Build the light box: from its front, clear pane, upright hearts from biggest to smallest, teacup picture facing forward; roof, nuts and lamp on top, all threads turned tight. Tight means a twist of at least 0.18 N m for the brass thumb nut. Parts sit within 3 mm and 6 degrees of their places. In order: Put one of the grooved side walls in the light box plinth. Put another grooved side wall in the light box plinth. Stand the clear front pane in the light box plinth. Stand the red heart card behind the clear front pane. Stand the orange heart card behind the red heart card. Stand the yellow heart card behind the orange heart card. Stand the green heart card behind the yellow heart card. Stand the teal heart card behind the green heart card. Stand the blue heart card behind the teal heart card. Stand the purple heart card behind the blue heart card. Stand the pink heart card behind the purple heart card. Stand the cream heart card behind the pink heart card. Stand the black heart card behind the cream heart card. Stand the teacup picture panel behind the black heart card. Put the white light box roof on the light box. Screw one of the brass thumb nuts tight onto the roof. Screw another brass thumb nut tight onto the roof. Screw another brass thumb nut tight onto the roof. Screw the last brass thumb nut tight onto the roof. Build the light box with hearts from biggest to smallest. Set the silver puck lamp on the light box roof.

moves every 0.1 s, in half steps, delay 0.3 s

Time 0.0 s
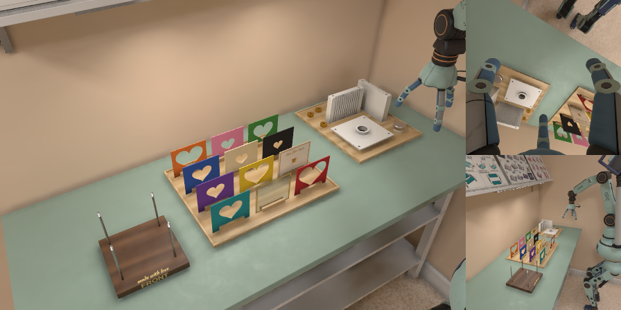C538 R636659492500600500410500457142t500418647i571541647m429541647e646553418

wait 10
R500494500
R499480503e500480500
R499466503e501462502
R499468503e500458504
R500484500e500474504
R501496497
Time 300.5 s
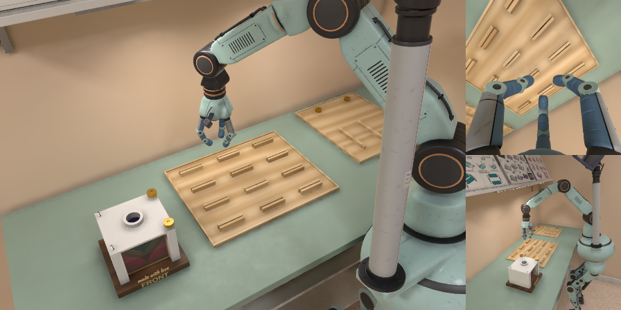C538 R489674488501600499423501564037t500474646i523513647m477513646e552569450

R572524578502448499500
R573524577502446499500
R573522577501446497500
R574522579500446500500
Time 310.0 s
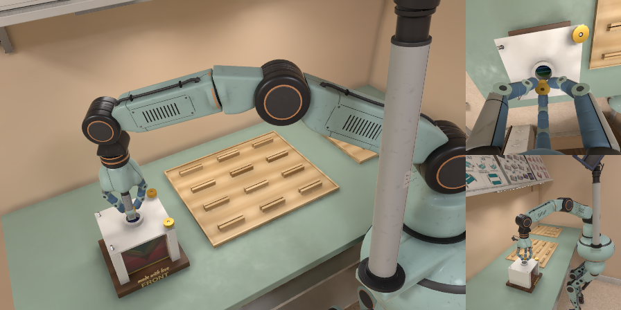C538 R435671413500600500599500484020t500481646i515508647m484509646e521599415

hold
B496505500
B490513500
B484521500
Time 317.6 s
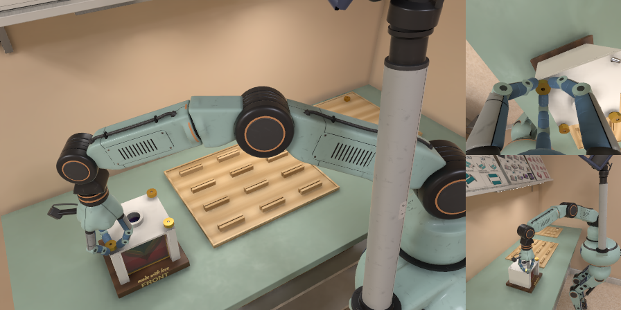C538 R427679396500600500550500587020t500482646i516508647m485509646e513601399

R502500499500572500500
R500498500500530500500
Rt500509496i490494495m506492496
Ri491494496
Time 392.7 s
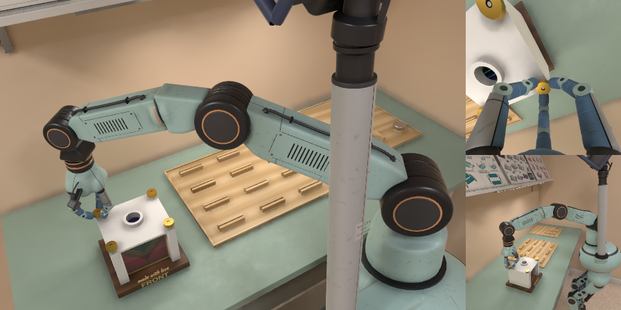C538 R413680422501600500424501564020t500482646i516509646m485509646e496602406

R500498500498604501500
R500498500500604500500
R500498500500606500500
R499498498500608500500
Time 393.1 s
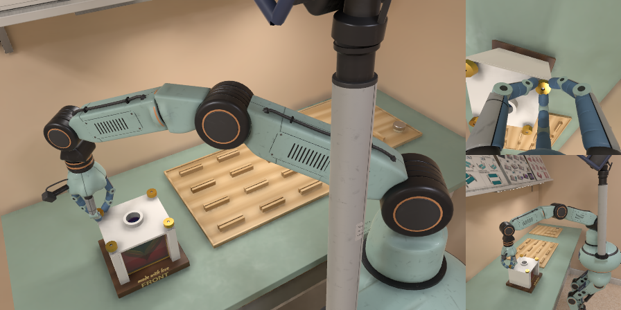C538 R413680423500600500493500600020t500482646i515509646m485509646e497601407

R500498500500608500500
R500498500500606500500
R500498500500604500500
R499498498501604502500
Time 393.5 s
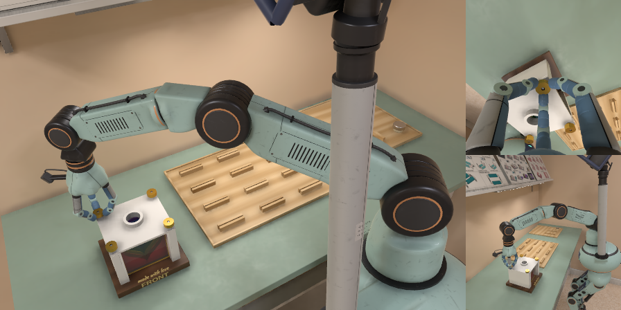C538 R413680423500600499558500581020t500482646i515509646m485509647e496601407

R499498498501578502500
R500498500500536500500
hold
Rt500508496i491495496m508491495
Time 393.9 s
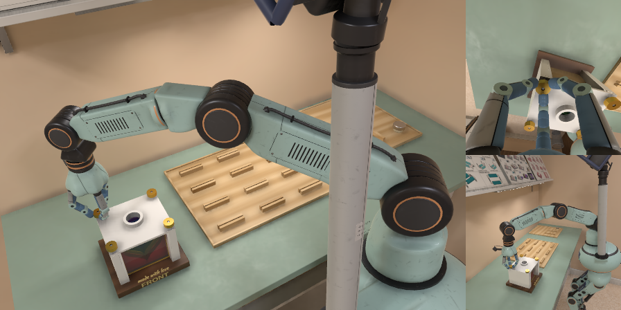C538 R413680422500600500599500515020t500482646i515509646m485509647e497601407

Rt500506497i493496497m506493496
Rt500503499i497498499m503497499
R498498501500498500500t500500501i500500499m500501500
R498498501500492500500t500498500i502501500m498501500
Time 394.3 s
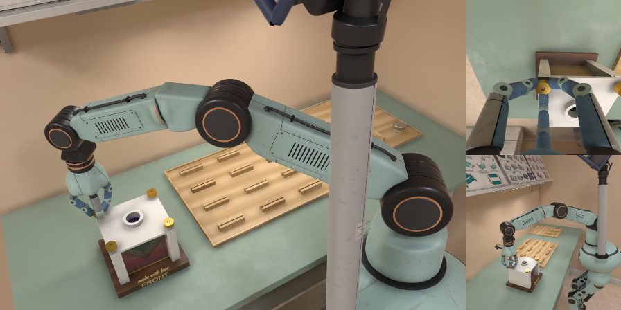C538 R413680422500600500600500499020t500482646i515509646m485509647e497601407

R500498500500482500500t500496500i503502500m497502500
R500500500500452500500t500495499i503502499m497502499
R500500500500412500500i502501500
R500500500500388500500t500498500i502501500m497501500
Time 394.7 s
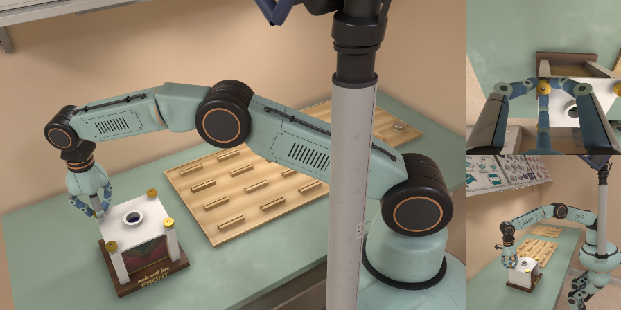C538 R413680423500600500600500504024t500480647i517511647m483511647e497601407

R500500500500380500500
R500502500502382499500i502500500
R500502500502380499500
R500500500500382500500
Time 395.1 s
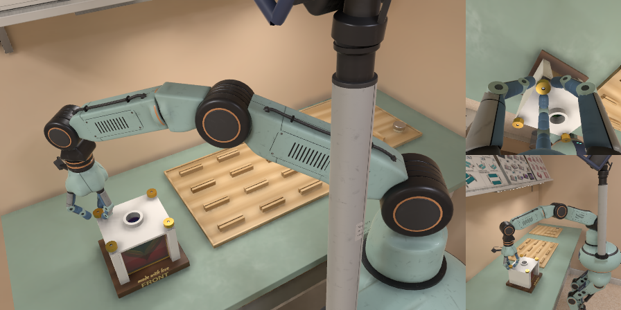C538 R413679422500600500576501565031t500476646i519512646m480512647e497601407

R500500500500380500500
R500500500500378500500
R500500500499380498500
R500500500499382498500
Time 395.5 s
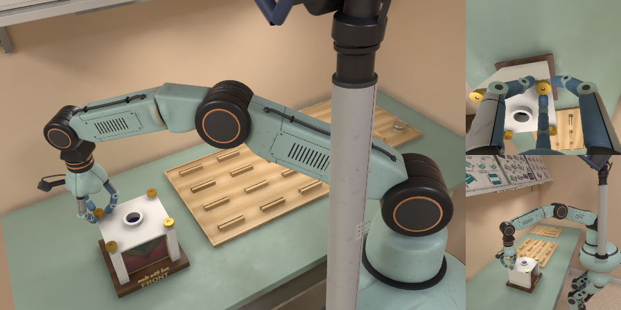C538 R413680422500600500508500600032t500476647i521512646m479512647e497601406

R500500500500382500500
R500500500500380500500
R500500500502378499500
R499500498502380499500
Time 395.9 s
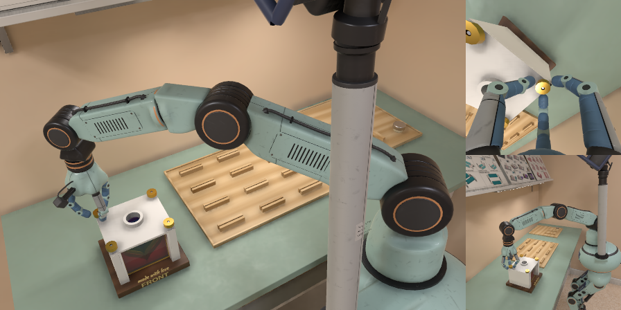C538 R413680422500600499427501568032t500476647i521512646m479512647e496602407

R499500498500382500500
R500500500500382500500
R501500502500380500500
R500500500500380500500
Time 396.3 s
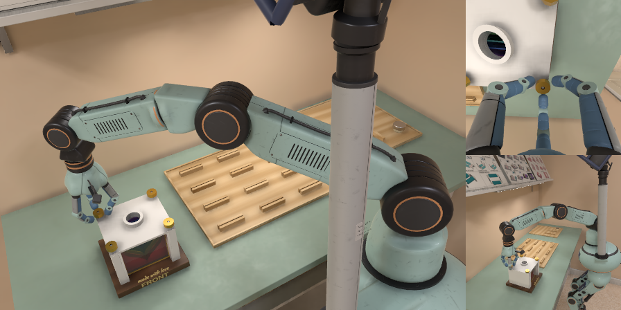C538 R413680422500600500403500474032t500476647i521512646m479512647e496602406

R500500500502382499500
R500500500502382499500
R500500500500380500500
R500500500500380500500
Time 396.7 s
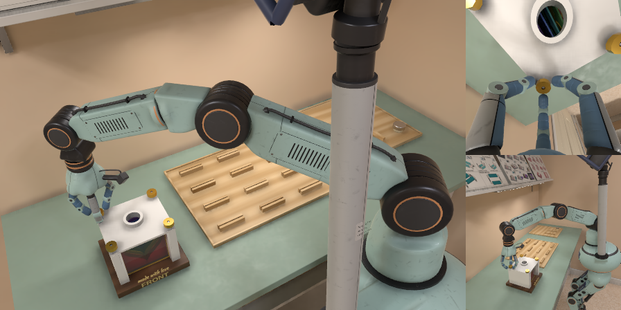C538 R413680422500600500460500408032t500476647i521512646m479512647e496601406

R500500500502380499500
R499500498502380499500
R499500498500382500500
R500500500500412500500
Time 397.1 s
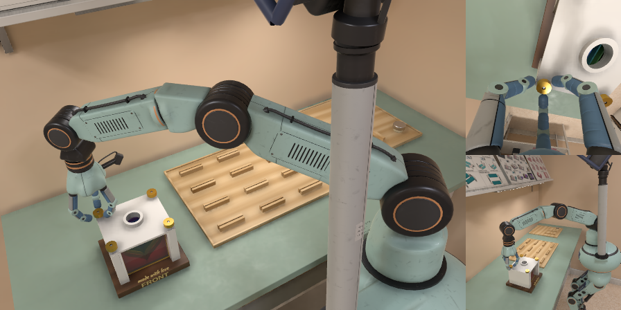C538 R413680422500600500547500412032t500476647i521512646m479512647e496601406

R501500502500460500500
hold
hold
Rt500505500i496498500m505497500
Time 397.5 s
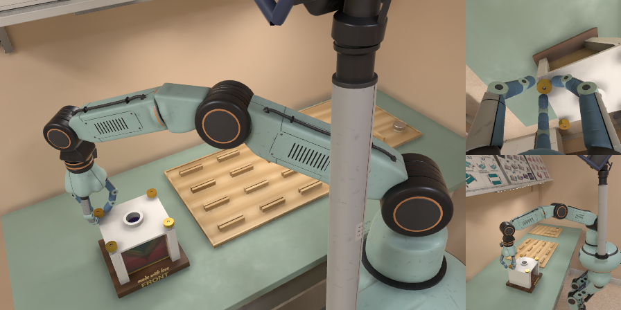C538 R413680422500600500594500465032t500476647i521512646m479512647e497601406

R500500500500502500500
Rt500505500
R500500500500504500500t500505500i496498500m505497500
R500500500500508500500t500505500i496498500m505497500
